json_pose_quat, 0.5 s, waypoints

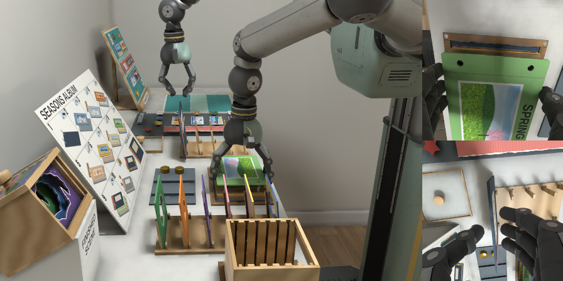R 613 -95 180, -7 1 -100, -100 4 7, 20, tips 0 -20 145, 23 17 146, 0 18 146, -23 18 147. L 469 234 48, 0 -1 -100, 100 -5 0, 115, tips 0 68 145, 23 -65 147, 0 -65 147, -23 -65 147. Base. Camera 628 1124 471, -9 -93 -35, -100 9 1
{"right": {"position": [0.613, -0.095, 0.180], "rotation": [0.024, 0.691, -0.722, -0.027], "gripper": 0.020, "thumb": [0.000, -0.020, 0.145], "index": [0.023, 0.017, 0.146], "middle": [0.000, 0.018, 0.146], "ring": [-0.023, 0.018, 0.147]}, "left": {"position": [0.469, 0.234, 0.048], "rotation": [0.004, 0.723, 0.691, -0.002], "gripper": 0.115, "thumb": [0.000, 0.068, 0.145], "index": [0.023, -0.065, 0.147], "middle": [0.000, -0.065, 0.147], "ring": [-0.023, -0.065, 0.147]}, "base": [0.000, 0.000, 0.000]}

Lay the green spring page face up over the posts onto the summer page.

{"right": {"ring": [-0.023, 0.019, 0.147]}, "left": {"position": [0.470, 0.235, 0.040], "rotation": [0.004, 0.723, 0.690, -0.005], "gripper": 0.101, "thumb": [0.000, 0.054, 0.148], "index": [0.023, -0.059, 0.149], "middle": [0.000, -0.059, 0.149], "ring": [-0.023, -0.056, 0.148]}}
